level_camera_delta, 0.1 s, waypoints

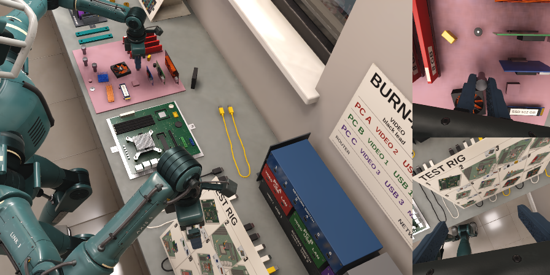R 54 807 383, 17 98 4, 22 0 -98, 110. L -142 1124 1164, 0 100 0, 21 0 -98, 17. Base. Camera 1170, 9 80 59, 99 -11 0

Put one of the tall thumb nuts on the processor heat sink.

R499500500500500500500 L508474468500474500483 B500500500
